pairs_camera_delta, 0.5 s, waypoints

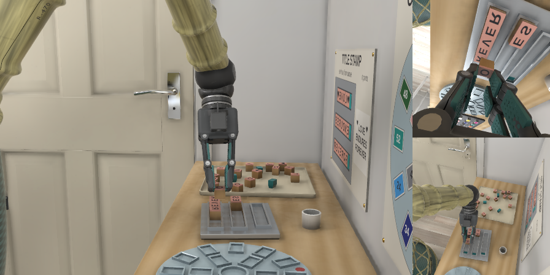R 27 87 933, 3 96 -27, 100 -2 3, 21. Camera 1150, -1 -98 -18

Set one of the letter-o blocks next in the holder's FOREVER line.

position x=-8 y=+14 z=-33 rotation rx=-0.6 ry=+1.7 rz=+0.5 grip=-4
